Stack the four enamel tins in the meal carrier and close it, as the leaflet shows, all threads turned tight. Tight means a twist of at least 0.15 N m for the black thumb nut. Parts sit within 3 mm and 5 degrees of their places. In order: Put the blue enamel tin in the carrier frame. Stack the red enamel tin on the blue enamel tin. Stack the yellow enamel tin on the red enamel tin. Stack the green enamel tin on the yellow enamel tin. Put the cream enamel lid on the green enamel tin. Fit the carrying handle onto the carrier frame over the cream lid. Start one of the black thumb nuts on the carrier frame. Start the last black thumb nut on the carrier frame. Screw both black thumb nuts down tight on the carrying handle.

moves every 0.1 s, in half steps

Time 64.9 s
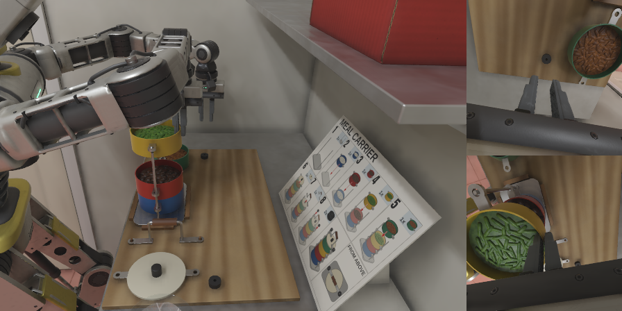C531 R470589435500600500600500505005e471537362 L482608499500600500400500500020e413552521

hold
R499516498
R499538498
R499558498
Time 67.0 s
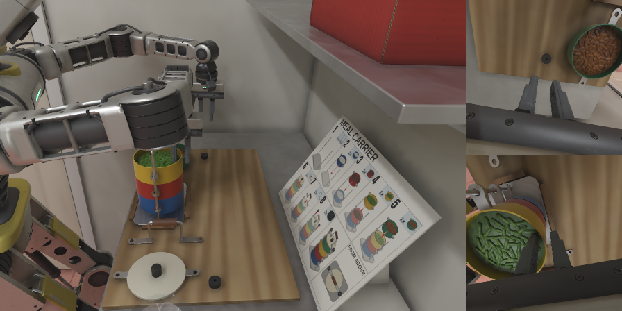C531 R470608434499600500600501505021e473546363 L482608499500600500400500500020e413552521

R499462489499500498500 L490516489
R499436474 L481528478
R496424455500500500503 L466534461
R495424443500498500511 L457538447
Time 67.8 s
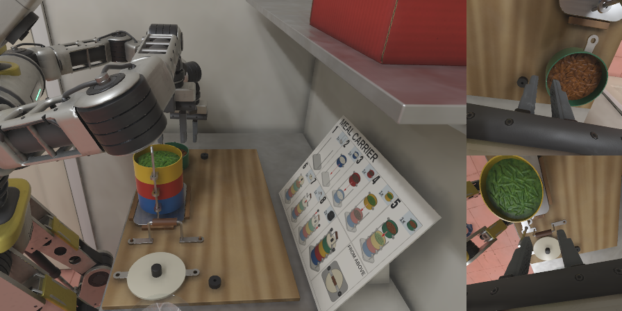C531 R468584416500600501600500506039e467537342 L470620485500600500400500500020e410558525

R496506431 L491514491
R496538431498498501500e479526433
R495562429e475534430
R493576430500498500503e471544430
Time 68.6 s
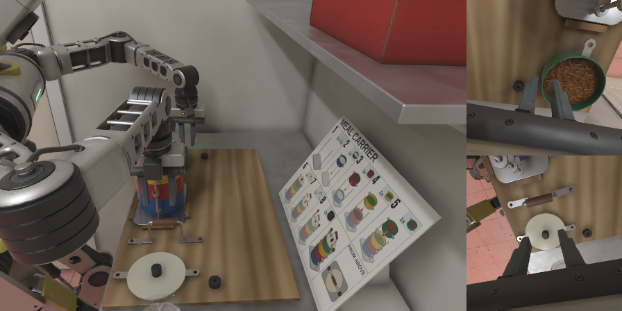C531 R466608385500600501600500507042e454553313 L468622483500600500400500500020e410558525

R495586434
R496578444500498500500
R496568460
R498550477
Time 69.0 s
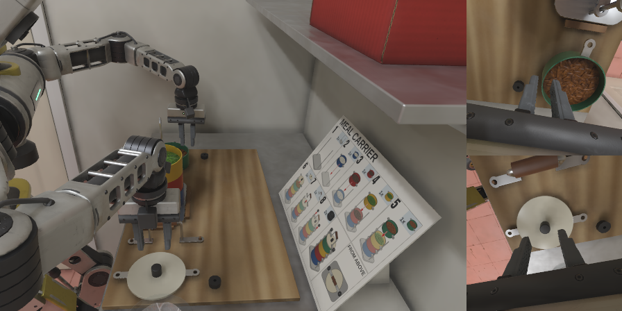C531 R464625373500600500600500509042e444561304 L468622483500600500400500500020e410558525

R499526489
hold
hold
hold
hold
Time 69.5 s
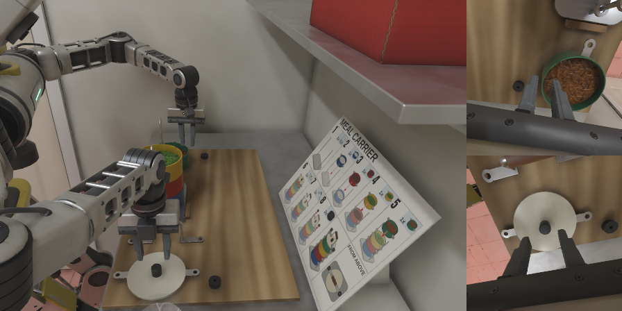C531 R464629371500600500600500509042e443561303 L468622483500600500400500500020e410558525

L500518509
L498534519
L497544521
L499544516
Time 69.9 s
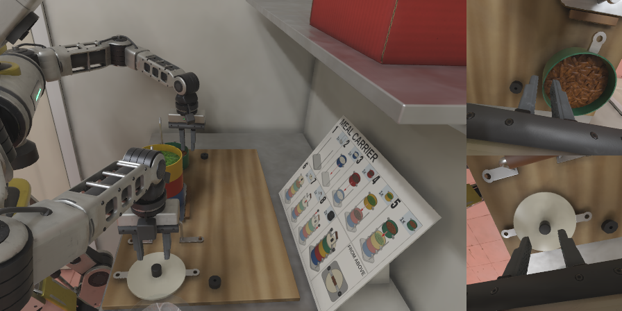C531 R464629371500600500600500509042e443561303 L468629486500600500400500500020e409561526

L500540509
L502532504
L500518500
hold
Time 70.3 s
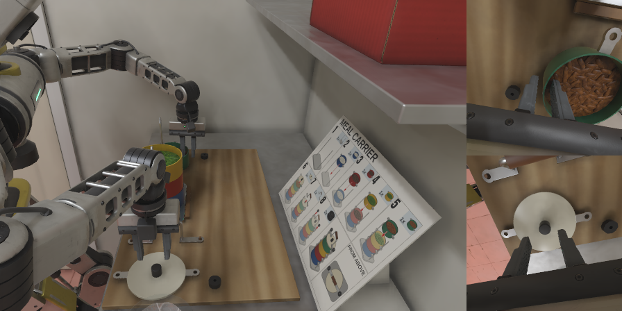C531 R464629371500600500600500509042e443561303 L468635487500600500400500500020e409564526

hold
L500500500500498500480
hold
hold
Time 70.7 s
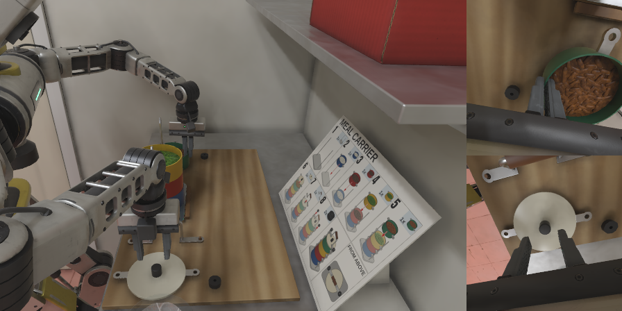C531 R464629371500600500600500509042e443561303 L468635487500600500400500499004e409564526

hold
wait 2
L500476500
Re500502500 L500448500e497470504
L500424500e496456502
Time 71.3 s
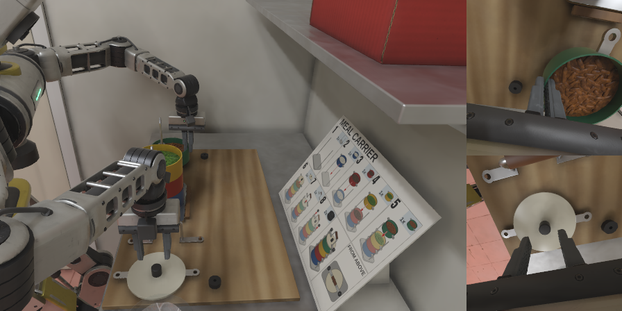C531 R464629372500600500600500509042e443562303 L468628487500600500400500499004e408562526

Re501498502 L499412498
L499404498
L500400500
R500502500 L500402500
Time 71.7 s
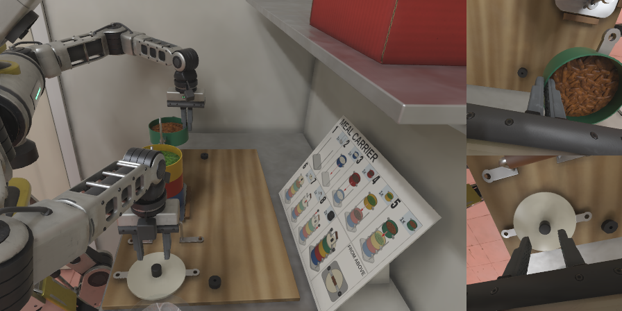C531 R464629371500600500600500509042e443561303 L468608487500600500400500499004e407552526

L502396499
L499398489
L500400478500498500500
L502404459
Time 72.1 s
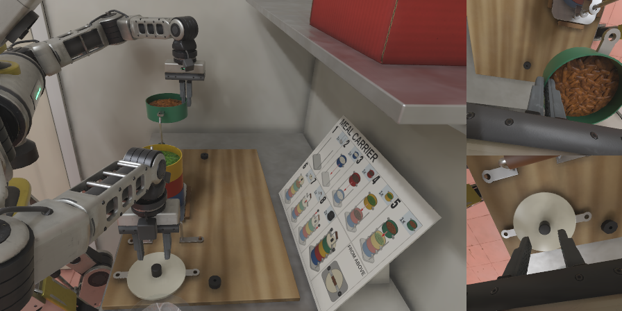C531 R465629372500600500600500509042e443561303 L468587484501600500400501498004e407543524

L505408440500496500500
L504418429501496502500
L504428425501496502500e529456444
L504448425500496500500e527462445
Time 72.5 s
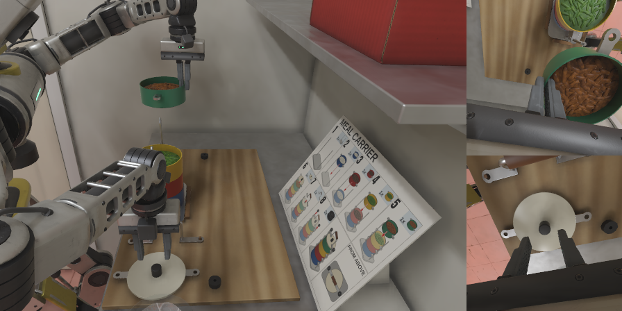C531 R465629372500600500600500509042e444562303 L469571469500600500400500495004e413534514

L504466425500496500500e527476449
L505482427498496501500e528484451
L505494427499496503500e527488449
L506504424501496502500e528492447
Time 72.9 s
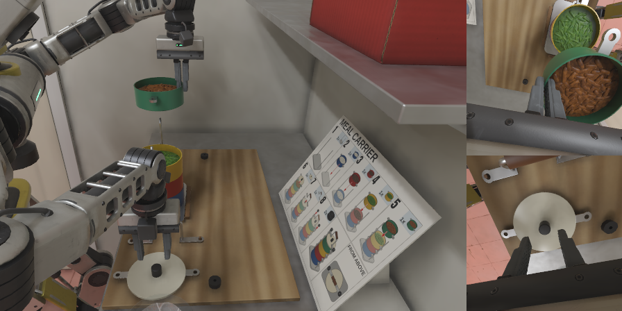C531 R465629372500600500600500509042e443562303 L470568453500600500400500492004e418530503

L504512425500496500500e527496449
L504520429500496500500e526502452
L505530436499496503500e524510457
L503548452499496503500e520518473
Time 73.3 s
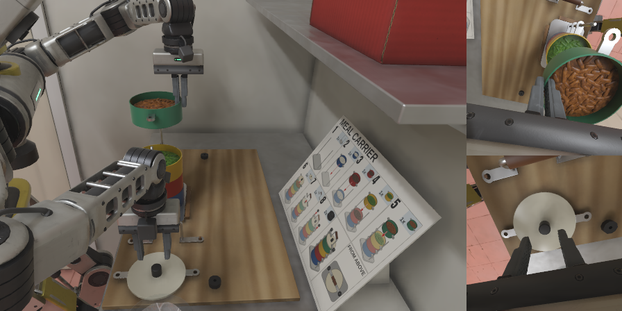C531 R465629371500600500600500509042e443562303 L471573438500600500401500489004e424530493

L501558471e514524489
L498540487
hold
hold
hold
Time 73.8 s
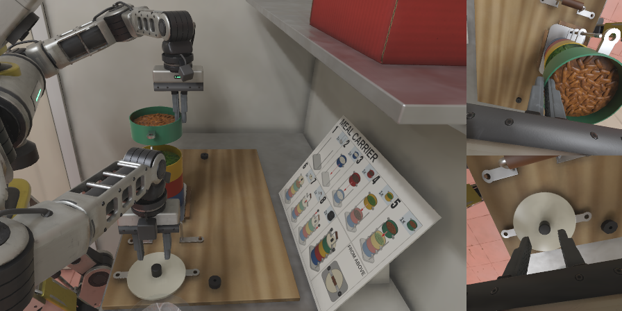C531 R465629371500600500600500509042e443562303 L471581436501600500401501488004e426533492

hold
hold
L500500500499498503500
L500504500
L497508499
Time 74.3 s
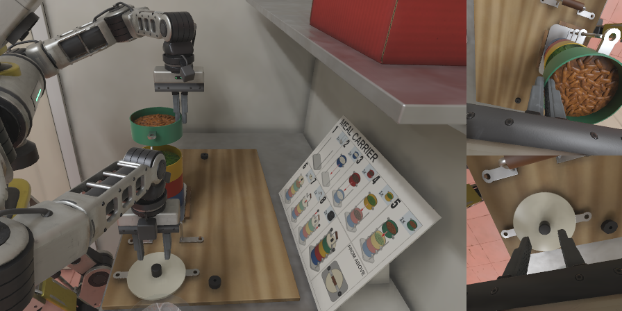C531 R465629372500600500600500509042e443562303 L471581436500600500401500487004e426534492

L496508500
L496508502
L498508501
L500508500
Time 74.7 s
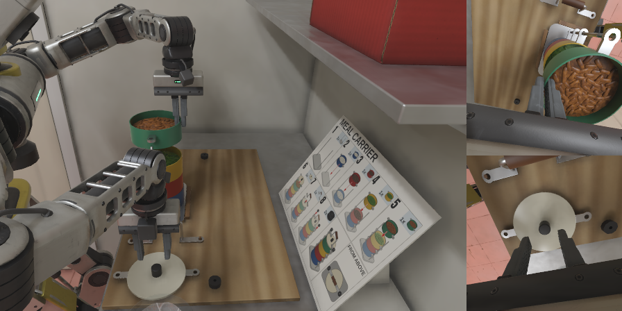C531 R465629372500600500600500509042e443562303 L470584436500600500401500487004e426535493

L499508498
L497508499
L498508501
L498508501
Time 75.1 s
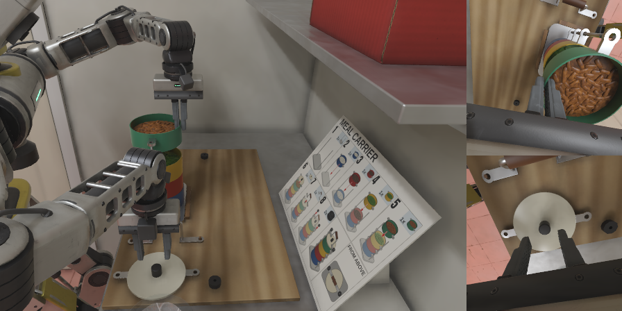C531 R465629371500600500600500509042e443562303 L470586436500600500401500487004e426536493

L500508500
L500508500
L500508500
L497506499
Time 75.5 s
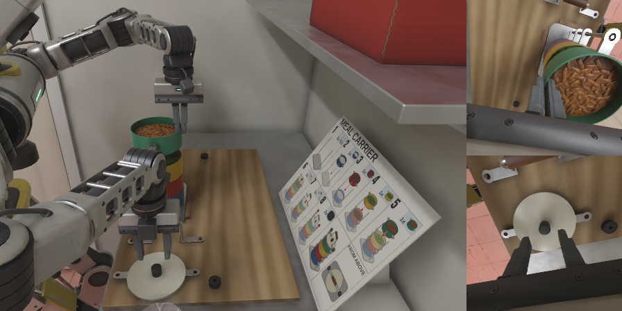C531 R465629371500600500600500509042e443562303 L470588436500600500401500487004e427537493

hold
hold
hold
R500518500 L500510500
R500536500 L500524500
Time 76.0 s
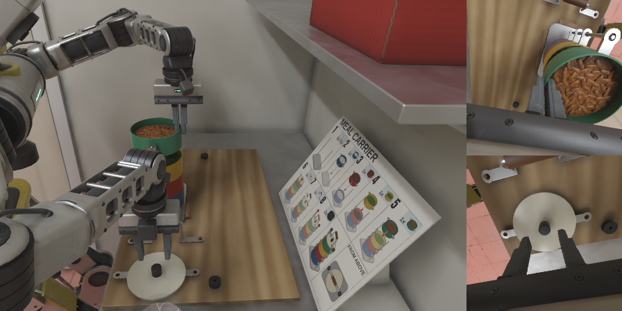C531 R465630372500600500600500509042e444562303 L470589436500600500401500487004e427538493

R500544500e512502507 L500530500
R502542499 L498524501
R500536500 L498518501
R498530501 L498514501
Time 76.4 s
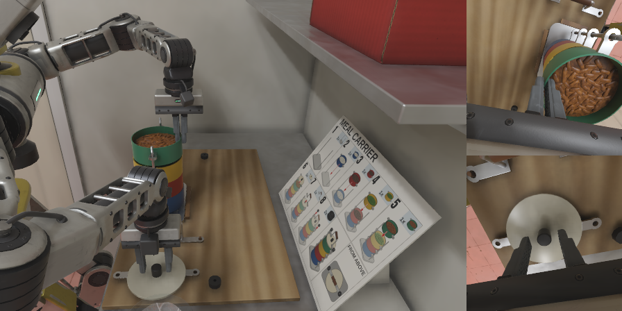C531 R465639371500600500600500509042e446563305 L470595436500600500401500487004e428540494

R500516500 L500508500
hold
hold
R500500500500500500460
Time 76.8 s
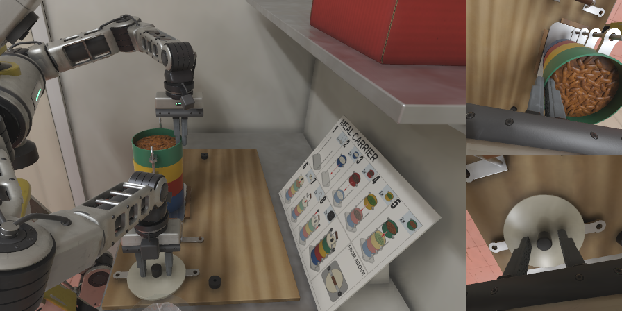C531 R465641371500600500600500509042e446564305 L470597436500600500401500487004e428541494

R500500500500500500460
R500500500500500500474
hold
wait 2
L500500500500498500516
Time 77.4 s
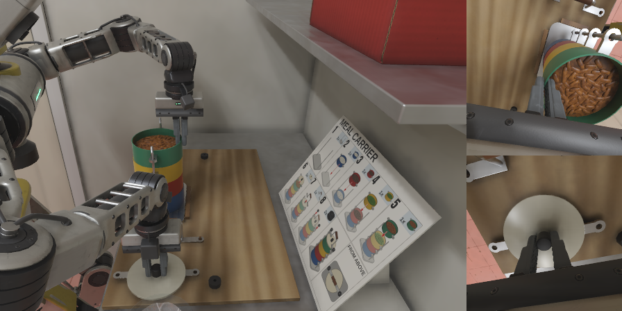C531 R465641371500600500600500509021e446564305 L470597436500600500401500487004e428541494

hold
L499500498500500500500
hold
R498488501 L501484506500502500500
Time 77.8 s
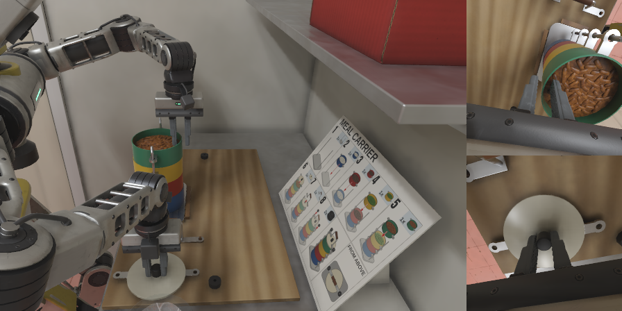C531 R465641371500600500600500509021e446564305 L470596436500600500401500487020e428541494

R500468500 L502452517500506500500
R500448500500502500500 L503444534500512500500
R500434500500504500500 L508464554500516500503e481484529
R500426500500514500500 L511492568500520500511
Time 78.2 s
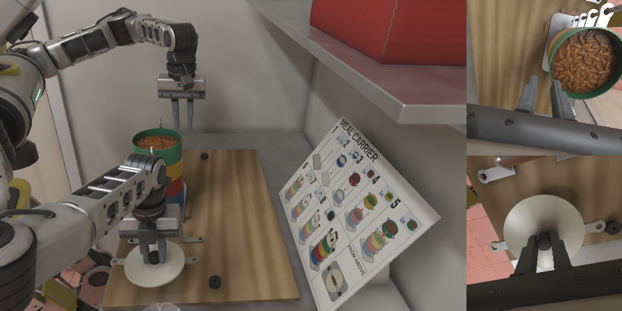C531 R465629371500600500600500506021e444562304 L472587444500600500400500496031e425538498

R500422500500526500500 L510514577500520500500
R500418500500534500500 L511532579500520500508
R501416502500538500500 L511544579500520500500
R501414506498540501500 L511554579500522500500
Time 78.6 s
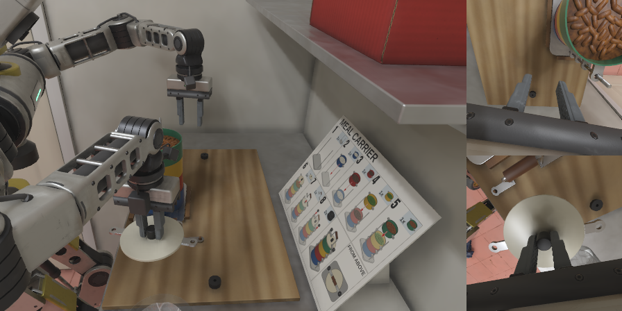C531 R465611372500600501598500481021e442559302 L474595461500600499401500512039e421542508

R499414516498540501500 L512562581502522499500
R496414533500540500500e531462527 L512566581502520499500e482530535
R492416553500540500500e545450543 L511566579500520500500
R490420567500540500500e553442559 L511566579500520500503
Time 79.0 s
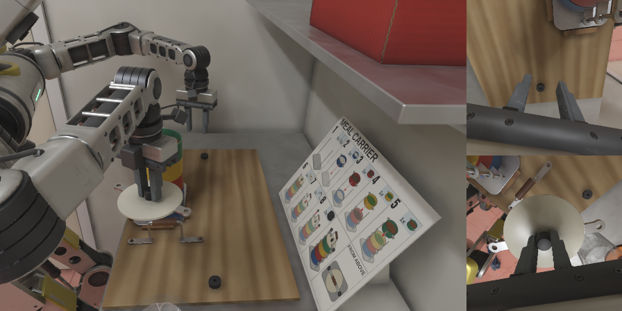C531 R463593380500600500588500453021e449551308 L477609478500600500404500527039e416550517

R488424577500540500500 L511568579500520500500
R489428579500540500500 L510564577500520500500
R486436578500540500500 L510562575500520500500
R486452578502540499500 L509554560502518499500
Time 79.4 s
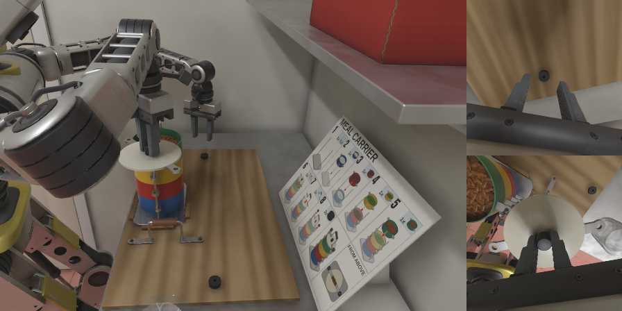C531 R461578397500600499570499429021e459539324 L479623495500600500409500541042e413558521

R489470579503540501500e521454572 L507546541502514499500
R489486579503540501500e517458572 L504532522500510500500
R488498577500540500500
R488504577500540500500
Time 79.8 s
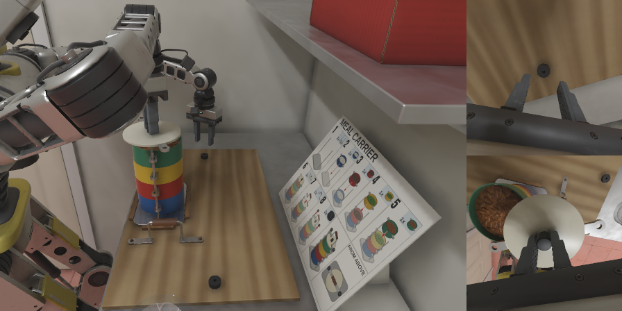C531 R458576413500600499547499412021e463530340 L480628499499600500411500546042e413562522

R488508577502540499500
R488512577502540499500
R488512572500540500500 L500500500
R491512560500534500500
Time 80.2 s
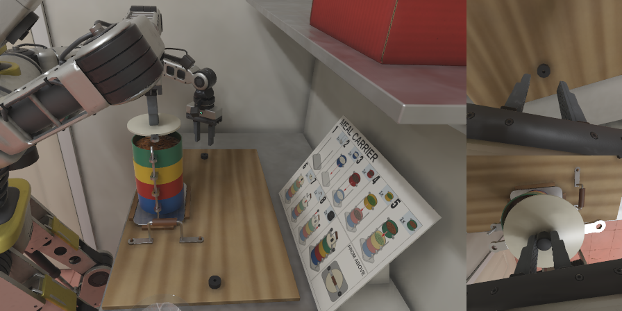C531 R456578428500600499522499402021e465525356 L480628499500600500411500546042e413561522

R493512541502526499500
R497508521502518499500
R499502507
hold
